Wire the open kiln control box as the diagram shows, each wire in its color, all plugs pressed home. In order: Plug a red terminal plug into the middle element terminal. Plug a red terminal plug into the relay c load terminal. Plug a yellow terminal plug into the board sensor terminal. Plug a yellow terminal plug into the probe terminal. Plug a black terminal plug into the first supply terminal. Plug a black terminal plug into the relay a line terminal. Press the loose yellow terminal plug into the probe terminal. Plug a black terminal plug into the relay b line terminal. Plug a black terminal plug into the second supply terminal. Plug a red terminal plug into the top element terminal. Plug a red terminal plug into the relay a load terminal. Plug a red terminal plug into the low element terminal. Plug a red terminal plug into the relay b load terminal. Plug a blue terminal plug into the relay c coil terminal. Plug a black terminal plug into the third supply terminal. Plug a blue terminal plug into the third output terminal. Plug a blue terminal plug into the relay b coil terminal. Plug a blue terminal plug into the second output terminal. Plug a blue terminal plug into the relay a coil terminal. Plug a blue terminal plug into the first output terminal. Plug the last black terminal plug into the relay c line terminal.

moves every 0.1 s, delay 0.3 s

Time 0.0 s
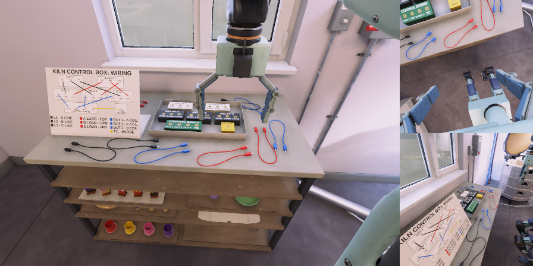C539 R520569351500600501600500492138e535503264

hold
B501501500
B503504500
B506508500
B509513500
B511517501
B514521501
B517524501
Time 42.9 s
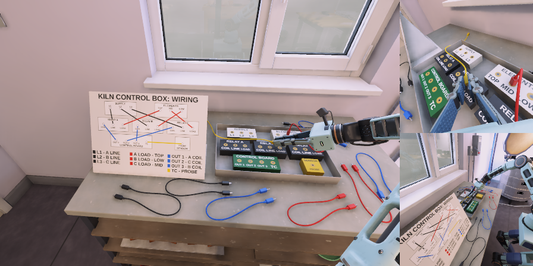C539 R582630395432557546556500583011e596541298

R500500500
hold
hold
hold
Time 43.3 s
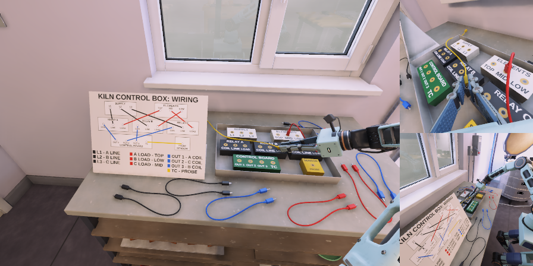C539 R585632393432557546556500583011e597541298

hold
R500501501
hold
hold
R500501500500501500517
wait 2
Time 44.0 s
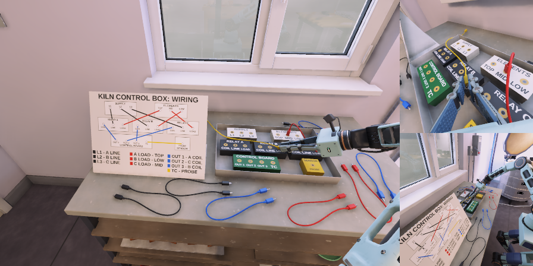C539 R585632393432557546556500583011e597542298

hold
hold
hold
R500499500500499499500
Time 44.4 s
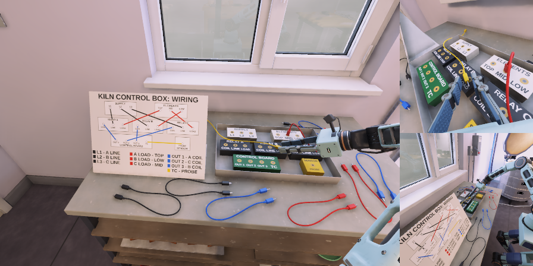C539 R585632393432557546557500582028e597542298

R499496501498499495500
R498494501496500489500
R496492501492499482500
R497492501490498475500
R496492502488498472500
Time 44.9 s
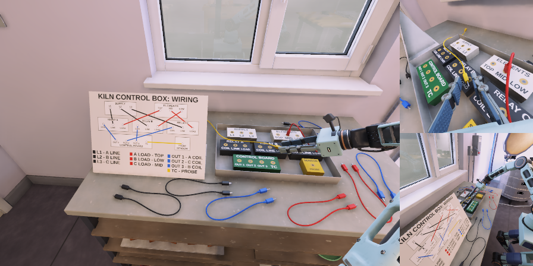C539 R585631393435562545556499583028e593538298

R495494502488498471500
R496495502487498471500
R495496502487497472500
R495497503487497472500
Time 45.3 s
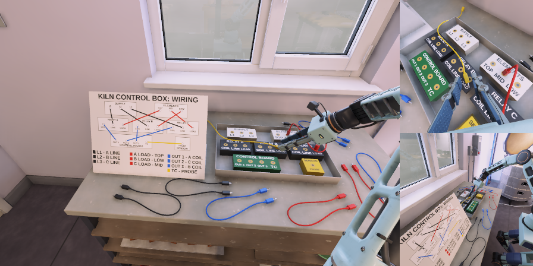C539 R583628394461586532552492585028e573525302

R495498503486497471500
R496499503486497472500
R495500504486497472500
R495501503485498472500
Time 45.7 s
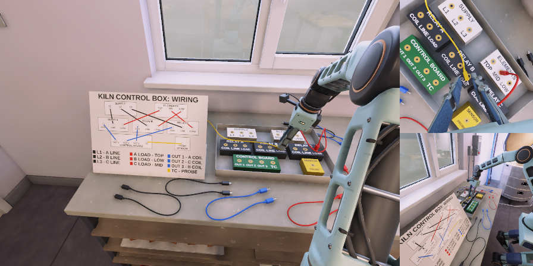C539 R581626395499599514544488589028e554523309

R495502503485498472500e455529531
R496503503484498472500
R495504503484498473500
R497504502487498478500
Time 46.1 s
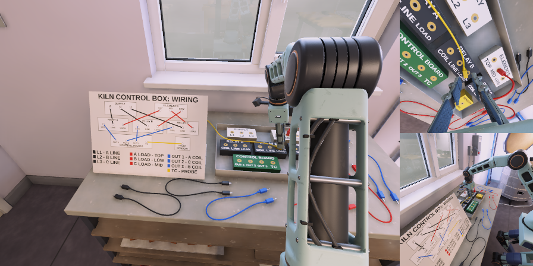C539 R579626396533594497537490592028e541528318

R498503501490499484500
R499502500494500490500
R499502500
hold
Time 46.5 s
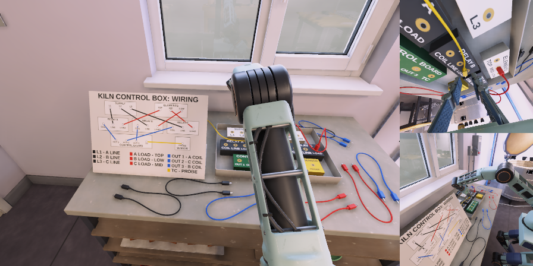C539 R577627397567572479532499595028e523546331

hold
hold
R499499500
R499501501
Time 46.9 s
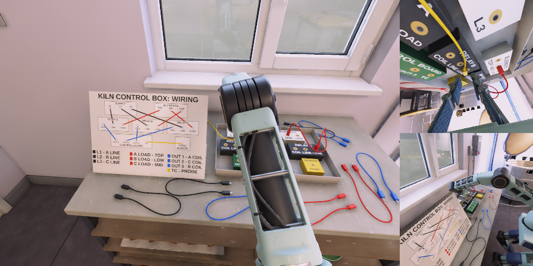C539 R577628397571567476532500595028e522548332

R499503501
R499507501500501501500
R499507500
R500507500
R500507500
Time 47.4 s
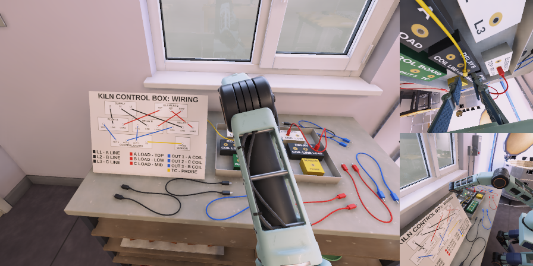C539 R576629397570567476532500595028e522549333

R500506500
R500504500
R500503500
R500503500500500500500
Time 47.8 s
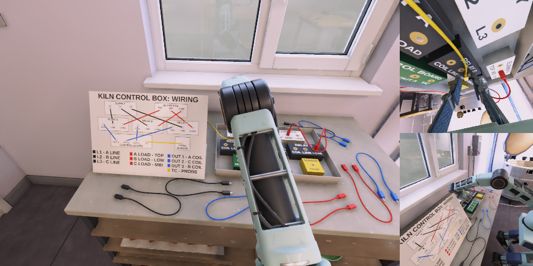C539 R576632397570567476532500595028e522551334

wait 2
R500502500500500501490
R499501500500500501490
R499501500500500500490
R500500500500500500482
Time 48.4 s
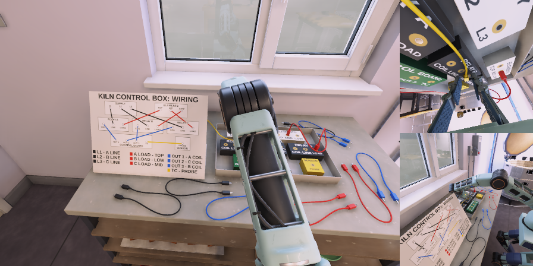C539 R576632397570567476532500595028e522551334

R500500500
hold
hold
hold
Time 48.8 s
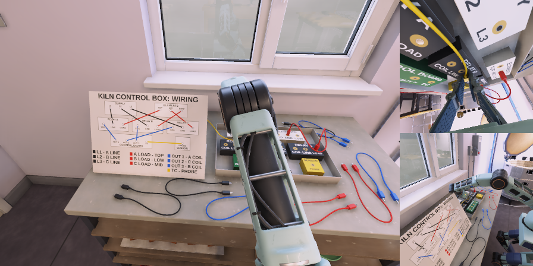C539 R576632397570567476532500595012e522550333

R500492499
R499483498500500501500
R498474495502500507500
R498469491505501513500
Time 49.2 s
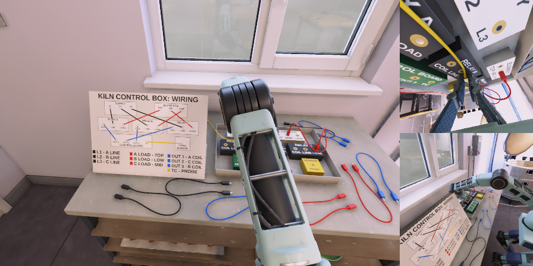C539 R576632397570567476532500595011e522550333

R499466487509501521500
R498468485510501528500
R499472485511501530500
R499476485511501531500
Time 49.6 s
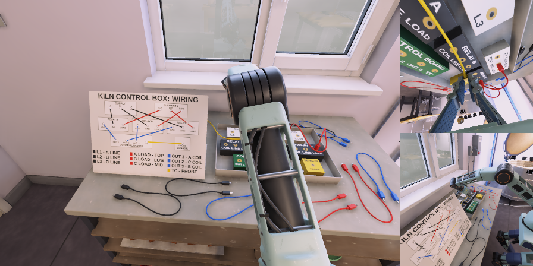C539 R575620394560577480533499595011e528534323

R498481485511500531500
R498486485511500530500
R499490485512501531500
R499494486512501531500
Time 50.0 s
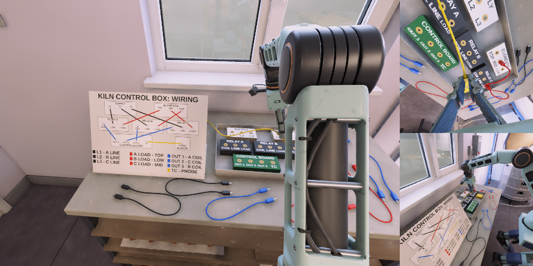C539 R575610389527596493534498594011e540521310

R499501487511500531500
R499508487511500531500
R499518487510500531500
R500526488510501530500
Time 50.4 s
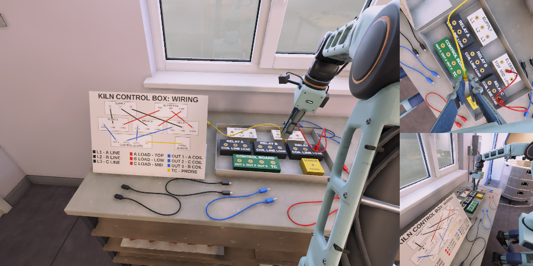C539 R574605382483598510536497593011e553515297

R500534491509501525500
R500537494507500518500
R500532497504500509500e521519512
R500524498501500503500
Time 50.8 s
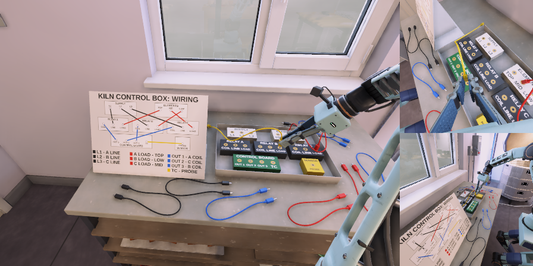C539 R574613376439575526537499593011e573521296

R499512499
hold
hold
hold
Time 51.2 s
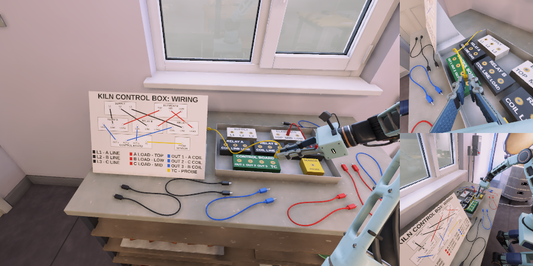C539 R574625375430565529537499593011e580527299

R501500500
R502501500
R502503499
R501504499
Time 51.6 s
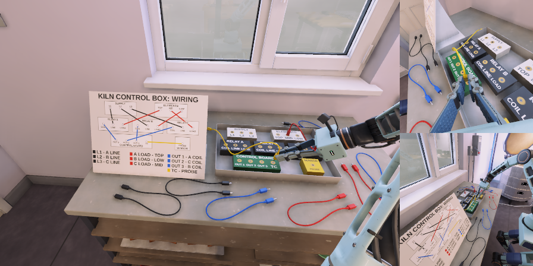C539 R574626375430566529537499593011e579527299

R500504500
R500504501
R500505500
R500504500
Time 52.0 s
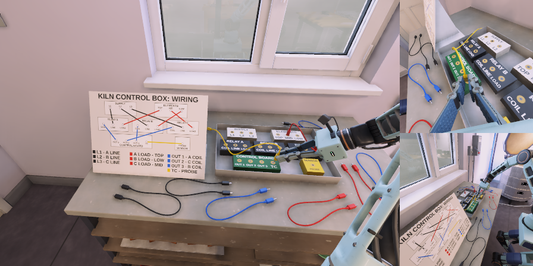C539 R575627375430566529537499593011e580528300

R500503500
hold
R501502499500500499500
hold
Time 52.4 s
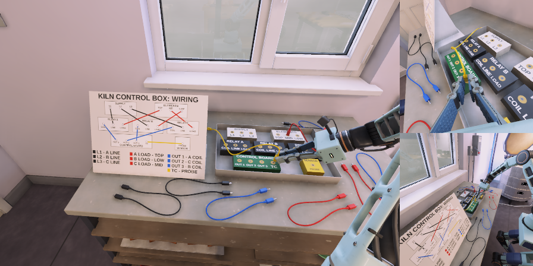C539 R574628375430565529537498593011e581529300

hold
R501505500
R500508500
R500511500
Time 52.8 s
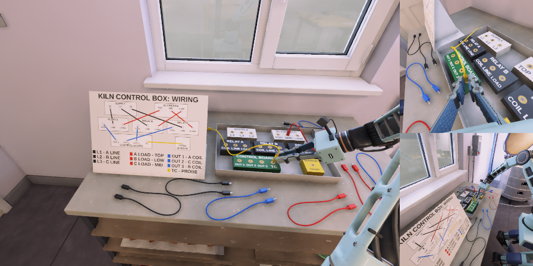C539 R574628375430565529537498593011e581528300

R500514500
R501515500
R500517500
R500518500
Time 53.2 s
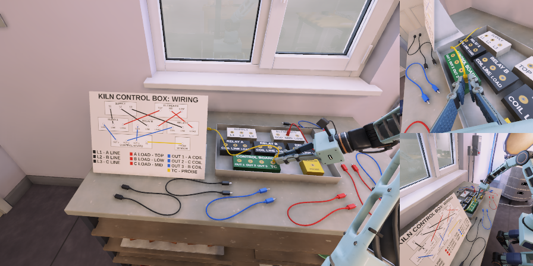C539 R574629375429564530537498593011e582529301

R500517500
R500513500
R500508500
R500506500
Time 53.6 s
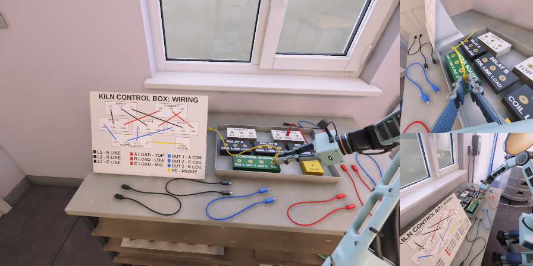C539 R575630376428563530537497593011e583530302

R500506500
R500505500
hold
hold
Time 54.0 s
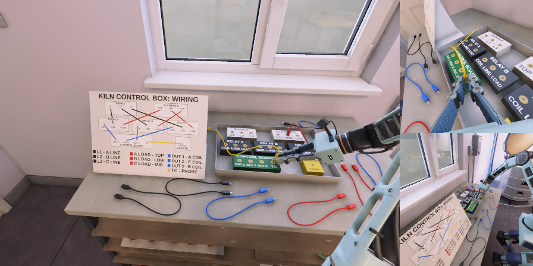C539 R574629375429564530537498593011e582529301

R501510500
R501513500
R500515500498501496500
R499517501497501493500
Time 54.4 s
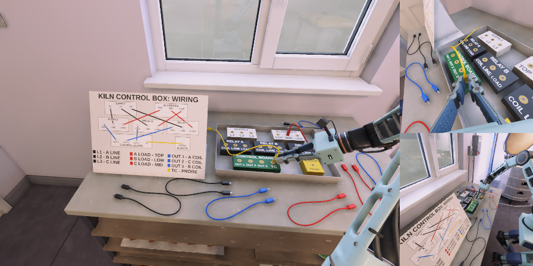C539 R574629375430565529537498593011e582529301

R500518500498500496500
R502518500499500501500
R502518500500500503500
R502518500500501502500
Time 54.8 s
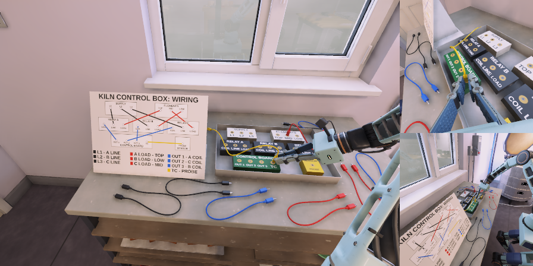C539 R574630376431566530537497593011e582529302

R502517500498501497500
R501516500496501493500
R501512500
R501507500
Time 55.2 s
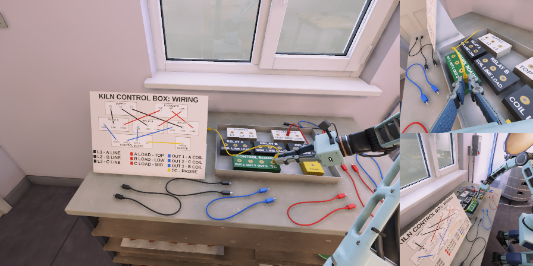C539 R574630376426560531537497593011e585532302

R502505500
R502503499498500497500
hold
hold
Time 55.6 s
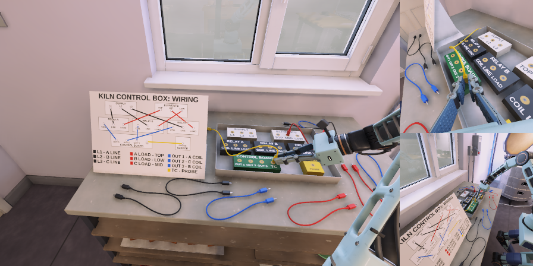C539 R574630375429564530537498593011e582530301

hold
R503507499
R502511499
R502514499498500496500
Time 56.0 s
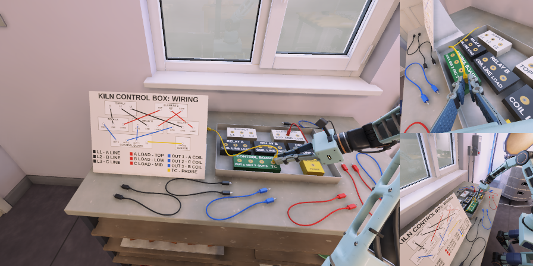C539 R574630375430565529537498593011e582529300

R502516500497500493500
R502516499498501496500
R504513499500501501500
R504513499501501504500
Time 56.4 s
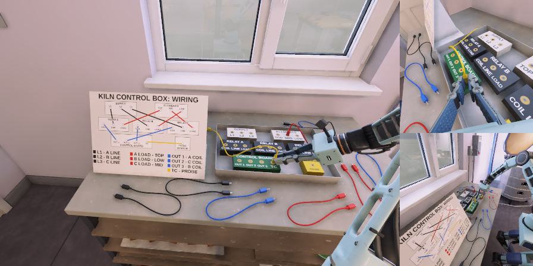C539 R574631376430565529536498593011e581529302

R504513499501500503500
R503513499499500498500
R502511499497501494500
R502506499497501494500
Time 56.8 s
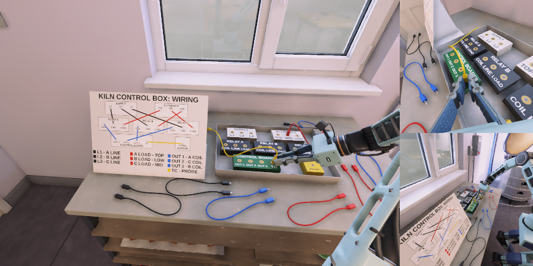C539 R574632376427562531537498593011e585532302

R503501499
R503499499
R503498499
R503497499
